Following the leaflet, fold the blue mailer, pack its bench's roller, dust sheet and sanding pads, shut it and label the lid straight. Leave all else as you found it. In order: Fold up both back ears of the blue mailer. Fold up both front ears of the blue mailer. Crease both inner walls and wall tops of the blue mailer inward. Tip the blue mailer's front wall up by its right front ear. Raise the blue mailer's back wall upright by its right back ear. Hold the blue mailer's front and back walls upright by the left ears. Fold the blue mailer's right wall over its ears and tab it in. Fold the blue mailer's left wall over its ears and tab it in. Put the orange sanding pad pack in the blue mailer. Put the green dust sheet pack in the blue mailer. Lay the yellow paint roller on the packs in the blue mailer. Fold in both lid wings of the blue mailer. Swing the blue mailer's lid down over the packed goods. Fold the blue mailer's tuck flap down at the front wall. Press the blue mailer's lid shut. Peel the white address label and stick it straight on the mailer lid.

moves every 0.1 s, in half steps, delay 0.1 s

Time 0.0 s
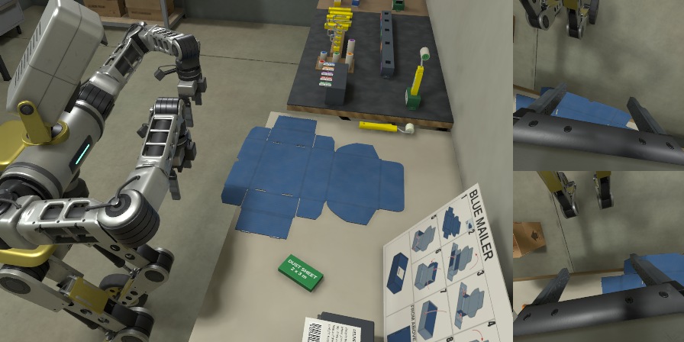C541 R449680447500600500512500599110e441635376 L451674517500600500511500599110e406636571

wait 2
L505500498499502497500
L516500495498504492500
L529502493497508489500
L541500493497512485500
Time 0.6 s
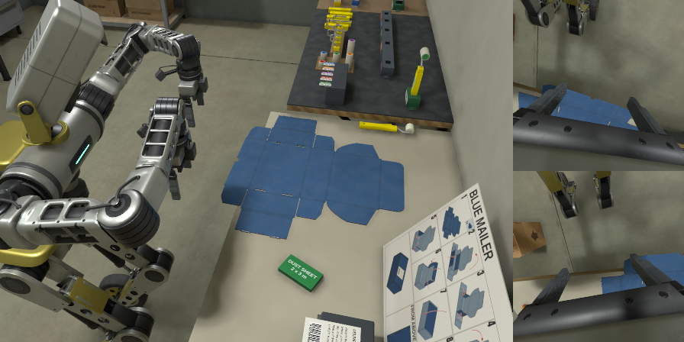C541 R449680447500600500512500599110e441635376 L453674516504600499514501599110e406636571

L551498492497516477500
L560496488497518473500
L570494486497522469500
L581488486500528463500e506494497
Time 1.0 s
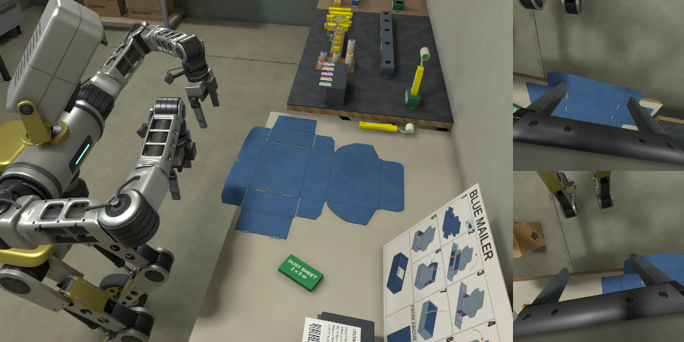C541 R449680447500600500512500599110e441635376 L465674514521598495526499596110e407636571

L588480485503532458500e507492495
L594472484506536453500e507494495
L598466484511540447500
L600454481518542444500
